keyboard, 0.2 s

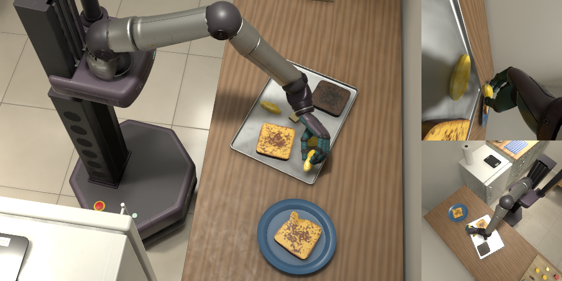R 278 1479 747, -28 61 -74, 88 -14 -45, 19, tips 15 31 124, 21 65 125, 4 64 125, -13 59 121, -27 61 109. Base. Camera 2355, -2 88 48, 100 2 0

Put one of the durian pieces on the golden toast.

> a4 r16 s16 k1 q6 x3
